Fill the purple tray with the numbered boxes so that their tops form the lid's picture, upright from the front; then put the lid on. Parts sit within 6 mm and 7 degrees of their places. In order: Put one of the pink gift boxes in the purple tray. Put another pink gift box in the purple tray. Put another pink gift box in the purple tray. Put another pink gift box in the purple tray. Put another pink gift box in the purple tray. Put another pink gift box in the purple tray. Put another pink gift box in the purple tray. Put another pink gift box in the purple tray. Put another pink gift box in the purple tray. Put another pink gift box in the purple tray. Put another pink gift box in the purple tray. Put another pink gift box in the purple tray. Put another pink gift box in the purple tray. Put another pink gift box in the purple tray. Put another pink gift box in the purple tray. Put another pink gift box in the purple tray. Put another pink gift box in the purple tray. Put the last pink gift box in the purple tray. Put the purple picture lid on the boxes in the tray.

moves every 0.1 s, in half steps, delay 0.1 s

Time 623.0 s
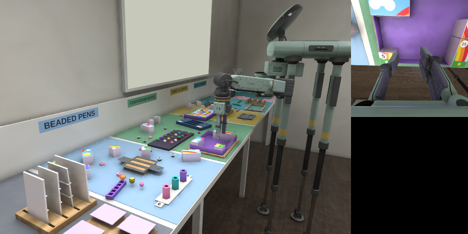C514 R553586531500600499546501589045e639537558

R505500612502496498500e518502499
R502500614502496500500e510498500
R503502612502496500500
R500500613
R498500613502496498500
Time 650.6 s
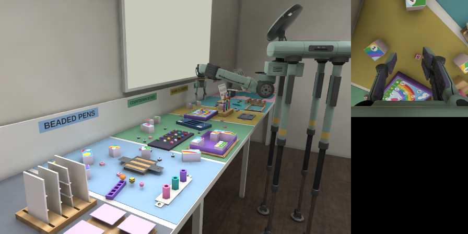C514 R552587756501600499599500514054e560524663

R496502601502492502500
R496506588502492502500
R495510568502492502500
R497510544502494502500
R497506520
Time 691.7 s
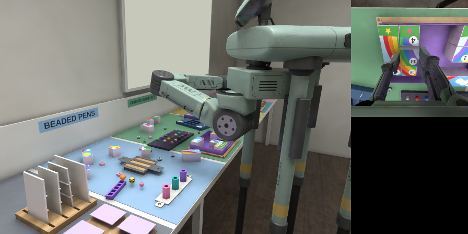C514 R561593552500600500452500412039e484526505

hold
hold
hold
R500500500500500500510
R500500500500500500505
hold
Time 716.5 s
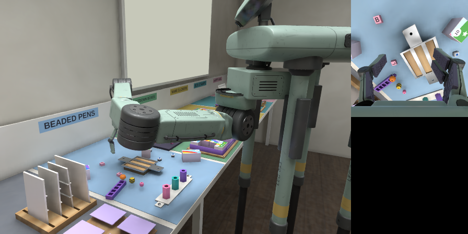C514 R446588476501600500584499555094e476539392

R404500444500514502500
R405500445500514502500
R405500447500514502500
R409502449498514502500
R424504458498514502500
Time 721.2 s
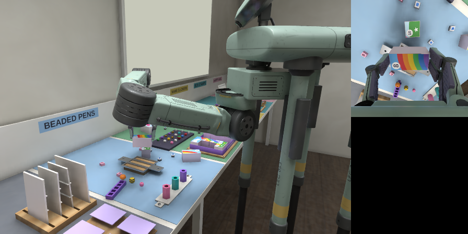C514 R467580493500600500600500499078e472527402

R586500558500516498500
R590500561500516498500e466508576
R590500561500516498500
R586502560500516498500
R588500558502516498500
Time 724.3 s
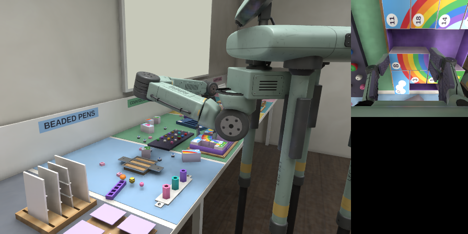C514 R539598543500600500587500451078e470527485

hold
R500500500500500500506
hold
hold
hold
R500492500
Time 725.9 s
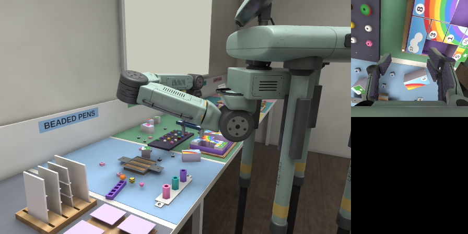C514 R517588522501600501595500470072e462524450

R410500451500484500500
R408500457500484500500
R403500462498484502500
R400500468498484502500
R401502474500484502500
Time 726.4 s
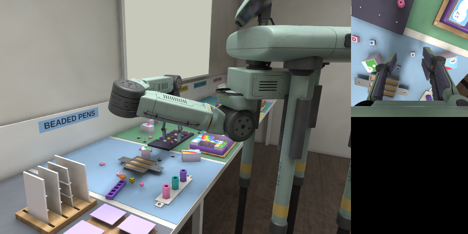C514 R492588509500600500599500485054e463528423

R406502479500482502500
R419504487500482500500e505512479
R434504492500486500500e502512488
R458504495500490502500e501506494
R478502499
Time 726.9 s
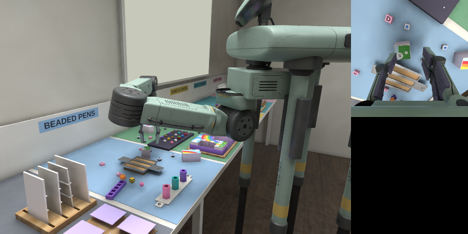C514 R469589504501600500600499500054e465532413

R492502501500498502500
hold
hold
hold
R501512496500494500500
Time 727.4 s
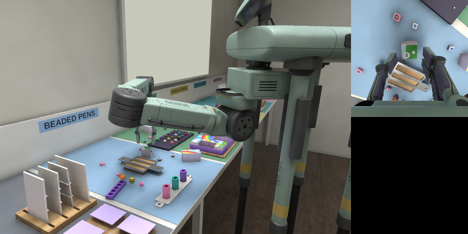C514 R466589503500600500600500502054e466532413

R501526494500490500500
R501534496
R500536498500498500500
R500528500
R500518500
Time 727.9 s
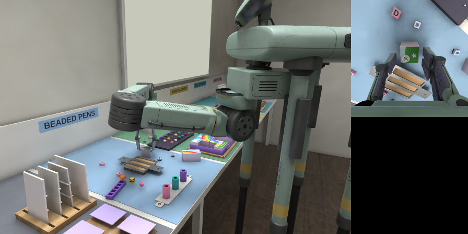C514 R466597502500600500600500507054e465535412

hold
hold
R500500500500500500481
hold
hold
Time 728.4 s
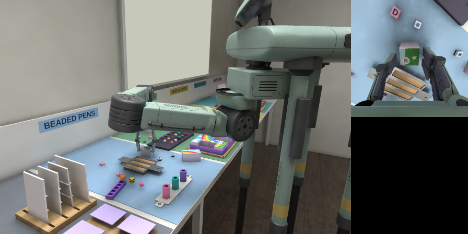C514 R466598503500600500600500507053e465536412

hold
hold
hold
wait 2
R500484500
R502466500
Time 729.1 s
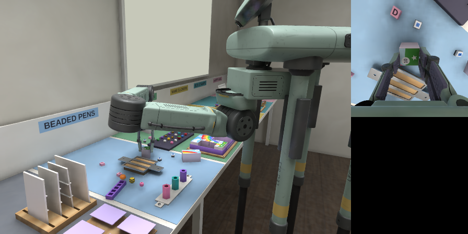C514 R466598503500600500600500507039e465536412

R508446503500502500500
R519428507500504500500
R546428515500510500500
R573442524500516500500
R590470530498516500500
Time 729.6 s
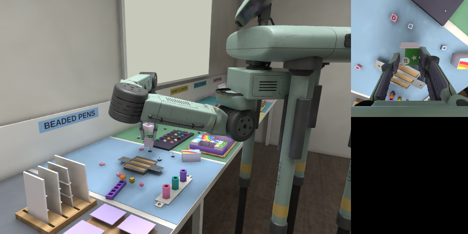C514 R471583504500600500600500503038e466528414

R602490536498516498500
R604500537500516498500
R606502537500518498500e488486573
R604502535500516498500e491488580
R608502537500516498500e496484590
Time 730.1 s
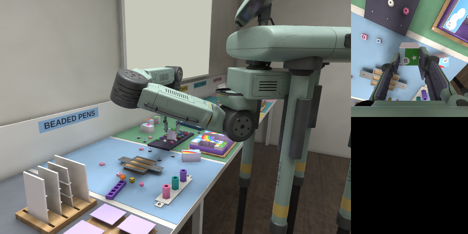C514 R498579514499600500599501488038e464521430

R604500535500516498500e496500601
R604500537502516498500e499516611
R606500537502516498500e511506613
R606500535500516500500e525486611
R606500535500516500500e530500618
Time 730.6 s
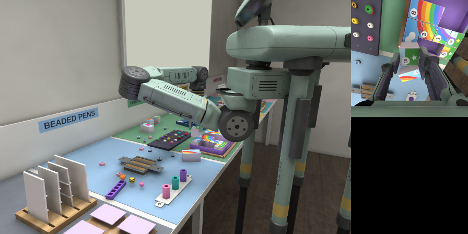C514 R526579524500600500596500473038e464520459

R606500537500516498500e535518623
R602500536500516498500e545510612
R602502534500518498500
R588506530502516498500
R569512525502514498500
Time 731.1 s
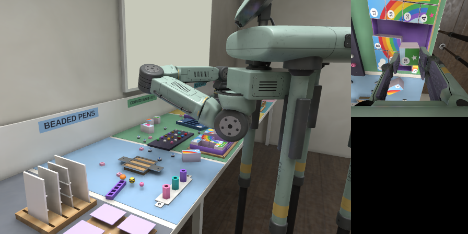C514 R555579533500600499591500458038e476520490

R540520514500510498500
R514522504
R498514502
hold
hold
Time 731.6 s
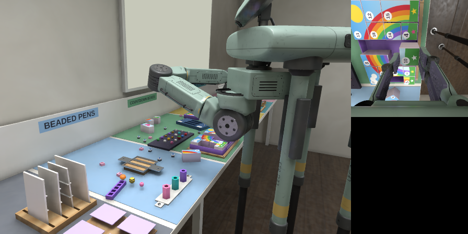C514 R565583537500600500587500452038e482521500

R500500500
hold
R500506500
R500516500
R500534500500502500500
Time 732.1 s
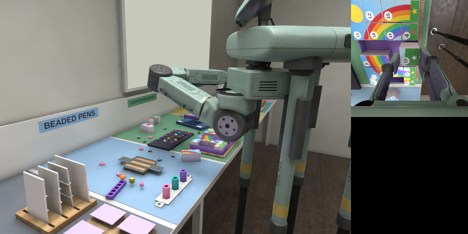C514 R564585537500600500588500452038e482521500

R500548500
R502550500
R504542501
R504526501
R502514500
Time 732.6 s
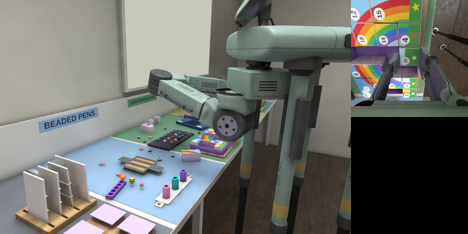C514 R565596537500600500587500451038e482525502

hold
hold
hold
R500502500500500500510
R500502500500500500505
hold
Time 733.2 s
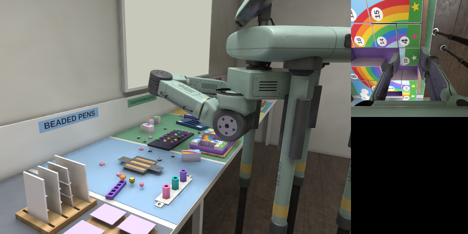C514 R565597537500600500587500451040e482526502

hold
R500480498
R500448500
R500432500500500500510
R500432500e504474490
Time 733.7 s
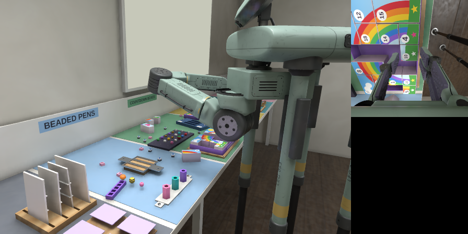C514 R565590537500600500587500451044e482524501

R500452500e505486497
R500478500
hold
hold
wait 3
B499499500
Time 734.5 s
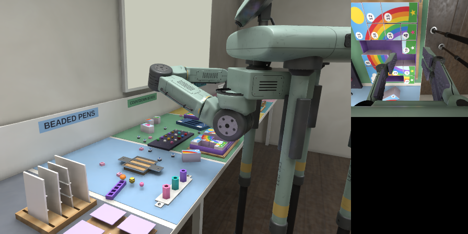C514 R565582537500600500587500451054e483520500

B498497499
B497494499
B495490498
B493487498
B491484497
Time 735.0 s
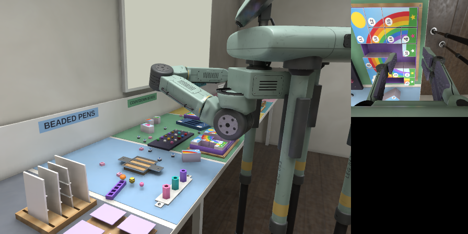C514 R566582540500600500587500451054e484520503

B490481497
B488479496
B487476495
B485473495
B483470495
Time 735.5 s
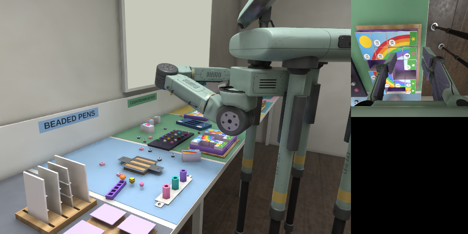C514 R572582551500600500586500449054e489520516

B482468494
B481466493
B480465493
B480463493
B479461493
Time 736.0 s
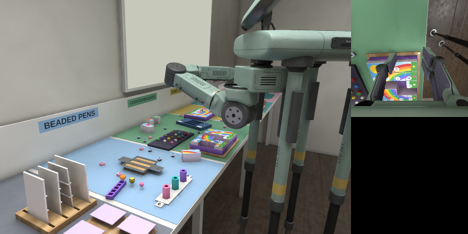C514 R583582571500600500585500447054e499520537

B477458492
B476457492
B475457492
B475456492
B475455491
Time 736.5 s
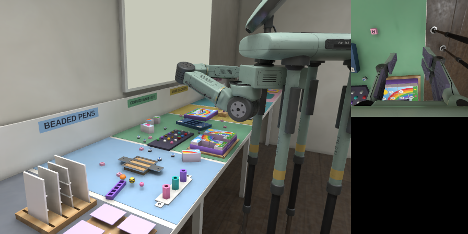C514 R597582595500600500583500445054e512520564

B476456491
B476456492
B475455492
B475455492
B476457492
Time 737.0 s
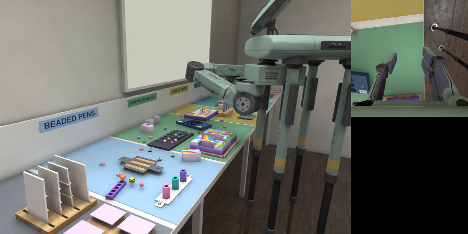C514 R613582621500600500582500442054e527520593

B476458492
B476459492
B477459492
B478460493
B480462493
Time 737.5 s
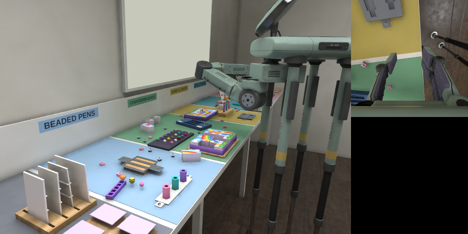C514 R628582645500600500580500440054e542520619

B481466493
B482468494
B483469495
B484472495
B485474495
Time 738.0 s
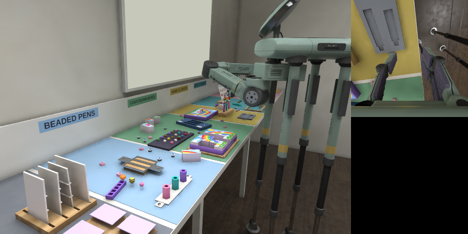C514 R642582664500600500578500438054e554520641

B487477495
B490480496
B491483497
B492486498
B494490498
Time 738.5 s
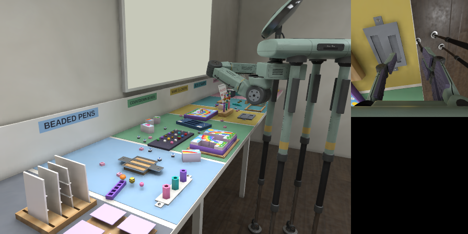C514 R650582677500600500577500437054e563520654

B496493498
B498495499
hold
hold
hold
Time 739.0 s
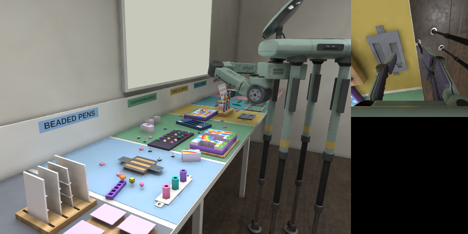C514 R653582680500600500577500436054e565520658

R486500496500504500500
R469500493500508500500
R445500489500514500500
R424500484500518500500
R406500479500520500500
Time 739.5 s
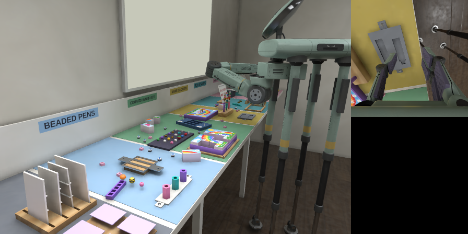C514 R647582679500600500573500432054e559522654

R399500476500518500500
R394500477500518502500e427538410
R392500477498520502500
R392502477498520502500
R393502475500518502500
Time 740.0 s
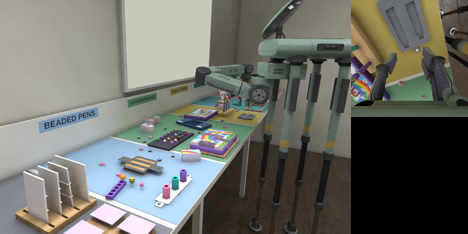C514 R619582672501600500559500419054e540531630

R395500475500518502500e466506383
R394500477498518502500e474502384
R394500477498518502500e485500390
R394500477500520500500e495496392
R392500477500520500500e500502399
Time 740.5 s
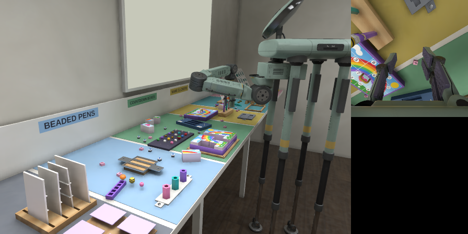C514 R590582666501600500544499410054e531535599

R392500477500518502500e508490410
R392500477500518502500e510496421
R394500477500520502500e510506435
R394502477500520502500e516488440
R394500477500518502500e515490446
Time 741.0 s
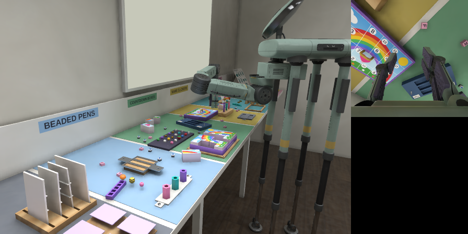C514 R561582659501600500527500404054e533536574

R392498477500518502500e510504459
R392502477500520500500e507512467
R394502479500520500500e512484474
R392500477500520502500e511480480
R392498477500518502500
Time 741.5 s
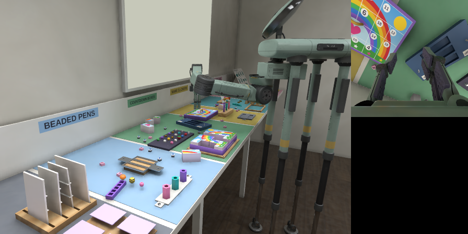C514 R532582652501600500509500400054e536534563

R396500480500518502500
R396502480500520502500
R392500479500520502500
R394500479500518502500
R392502479500520502500
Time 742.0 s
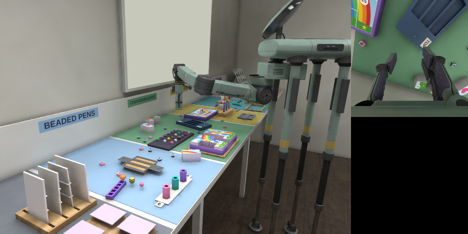C514 R502582645501600500491500400054e536535563

R392502479502520502500
R398506482502520502500
R413520484500518502500
R431534489500516502500
R456532495500512502500
